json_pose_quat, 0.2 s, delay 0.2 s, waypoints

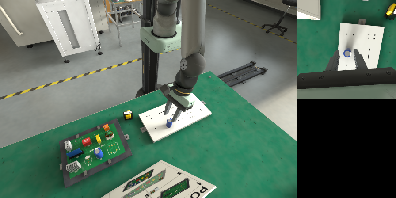R 578 -289 91, 10 -28 -95, -98 -19 -4, 35. Camera 825 -525 578, -57 31 -76, 46 89 2
{"arm": {"position": [0.578, -0.289, 0.091], "rotation": [0.078, 0.760, -0.632, 0.128], "gripper": 0.035}}

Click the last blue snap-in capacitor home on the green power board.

{"arm": {"position": [0.578, -0.288, 0.086], "rotation": [0.171, 0.752, -0.593, 0.231], "gripper": 0.036}}
